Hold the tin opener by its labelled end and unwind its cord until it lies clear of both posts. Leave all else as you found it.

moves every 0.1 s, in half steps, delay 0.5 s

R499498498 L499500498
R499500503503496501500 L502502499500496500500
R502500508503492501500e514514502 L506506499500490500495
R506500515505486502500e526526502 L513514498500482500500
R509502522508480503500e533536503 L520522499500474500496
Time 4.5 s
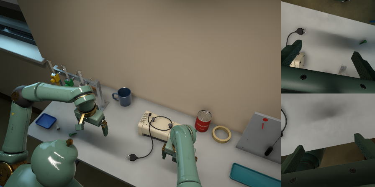C549 R532739361500600501590500457110e523677289 L442716389501600500410501544110e374680407

R508502525511476503500e531538504 L523526497500468500500
R510504529513472504500 L526528498500466500496
R510502529513472504500 L526528498502464499500
R508502529512472505500 L525528496502464499496
R508502529512472505500 L523528497500464500500
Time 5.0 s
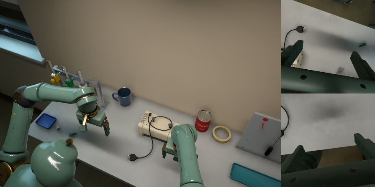C549 R532739364499600504594502465110e526680289 L444718389501600500406501534101e375681407

R508502529513472504500 L524528499500464500497
R508502529513472504500 L526528498500464500500
R508502529513472504500 L526528498500466500496
R508502529513472504500 L526528498501466497500
R508502529513472504500 L525528496501464497496
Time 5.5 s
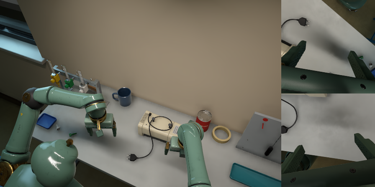C549 R535740372492599513599509491110e532688292 L451726388500600500400500501093e382685408

R508502529513472504500 L525528496500464500500
R507502528513472503500 L526528498500464500496
R507502528513472503500 L526528498502464499500
R508500529513472504500 L524528499500466500496
R507500528513472504500 L524528499500466500500
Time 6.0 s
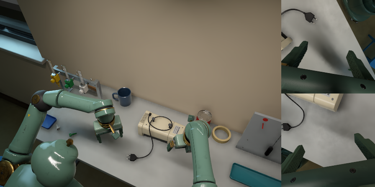C549 R538741380483596522597513520110e536694296 L458735388500600500406500467082e389690409

R506502529513472504500 L526528498502464499497
R507502530512472505500 L525530496502464499500
R508502529512472505500 L523530497499464498497
R508506529513472504500 L524532499499466498500
R507506528513472503500 L524530499502466499497
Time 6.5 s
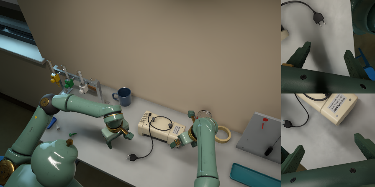C549 R541742388473592527588512547110e538698303 L466743388500600500422499437074e396695408

R506506529513472503500 L522534495502464499500
R505508531513472504500 L521536498500464500500
R505516536513474504500 L520540499500466500500
R503526537511474503500 L517544498502466499500
R499530534511478503500 L514542497502470499500
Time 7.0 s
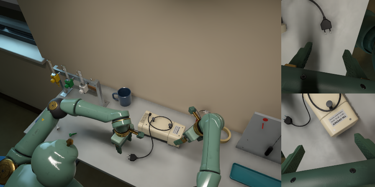C549 R543743396461588528571509570110e541708313 L473751388500600500449500414065e403701407

R495528530508484503500 L510532497499478498500
R496518518505490502500 L505518497499488498500
hold
R500498500 L499500498
hold
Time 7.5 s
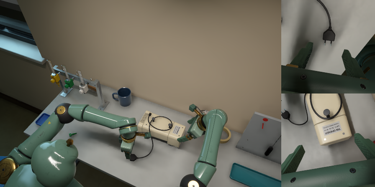C549 R544748406451583526549502587110e539719328 L479763387499600500480500402065e409709406

hold
R495510503 L500508500
R488528508499500498500 L501522497
R483542511 L501532497
R479546511e505514488 L501534497
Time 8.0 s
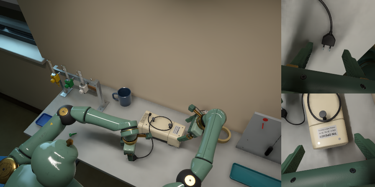C549 R544751409448582525544500590110e537722334 L480766387500600500488500401065e410712406

R480544508e505508488 L501530497502500499500
R479542506e504506491 L499526498e502524504
R479542506e504506494 L497524499
R483536506500502500500e503504496 L499522498
R489522505e501502497 L499516498
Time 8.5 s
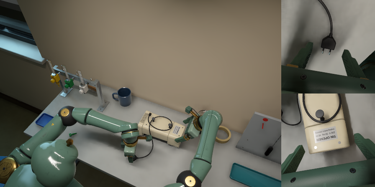C549 R541758411449582525544500590110e537725334 L480772387500600500488500401065e411715407

R496508500
hold
R499498498500500500460 L500498500500500500460
R499498498500500500460 L500498500500500500460
R500498500500500500460 L500498500500500500460
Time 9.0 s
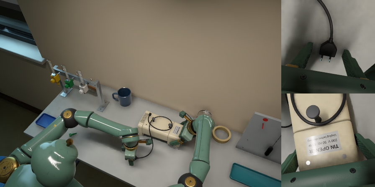C549 R536770413449582525544500590110e538726332 L480779387500600500488500401065e411720408

R500498500500500500490 L499498498500500500490
R500498500500500500490 L499498498500500500490
R499498498500500500490 L499498498500500500490
hold
hold
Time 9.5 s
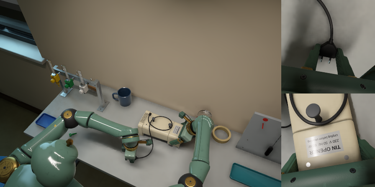C549 R536770413449582525544500590097e538727332 L480779387500600500488500401034e411721408

hold
hold
R498498501
hold
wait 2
R499498498 L498470501
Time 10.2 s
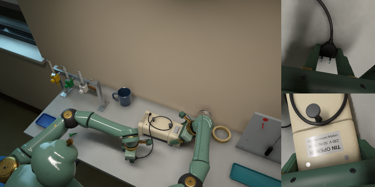C549 R536770413449582525544500590097e538727332 L480779387500600500488500401034e411721408

L498438505501500497500
L496418522505504493500
L492412542509508486500
L491410556510510484500
R498498501 L489414562511512481500
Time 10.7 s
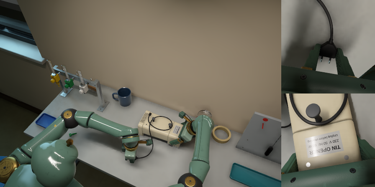C549 R536770413449582525544500590097e538727332 L480779387500600500488500401034e411721408

L492414563512512480500
L494416564514512479500
L500414565516512478500
R499498498 L502412566516512478500
L510414567519512479500
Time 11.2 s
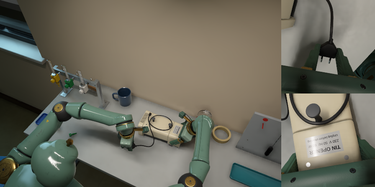C549 R536770413449582525544500590097e538727332 L479758395509599505483507402034e404708410

L519414567522512477500
L526416568526512476500
L529420566526512476500
L535424560526512476500
L540426556527512477500
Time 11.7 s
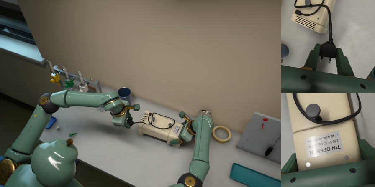C549 R536770414449582525544500590097e538727332 L478735413530594516475524406034e392698413

L544426547528512476500
L548428536527512475500
L551430525525512474500
L555430515524512472500
L557430502524512472500
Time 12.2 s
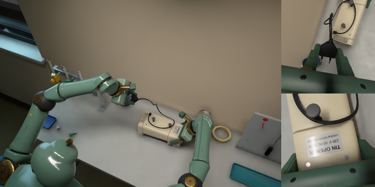C549 R536770413449582525544500590097e538727332 L486712431552580530472549418034e389694411

L560432490524512472500
L564434476521512471500
L568434465520512469500
L569432456520514469500
L568434449519514470500
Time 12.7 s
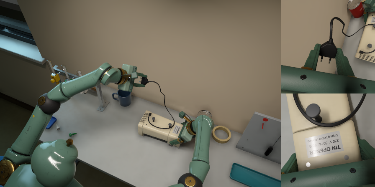C549 R536770413449582525544500590097e538727332 L499693441572557540478573435034e396694408

L569434438516514469500
L565438433512514471500
L543458444506512481500
L523480461502508490500
L512486471501504493500
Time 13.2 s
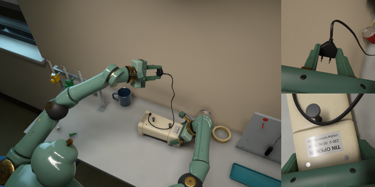C549 R536770413449582525544500590097e538727332 L516675435587529539492588453034e406695400

L513488464500506496500e502488481
L513490464500506496500e497474477
L505486475497504495500e494476483
L502486477495504496500
L496484448491506500500
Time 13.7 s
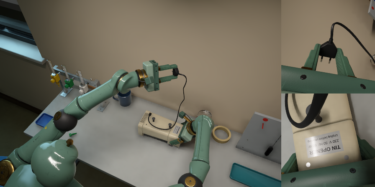C549 R536770413449582525544500590097e538727332 L529662421595508531505592461034e417695387

L484480416482510505500
L459484411477508512500
L440492423476506519500
L442496440479506520500
L458498457483504515500
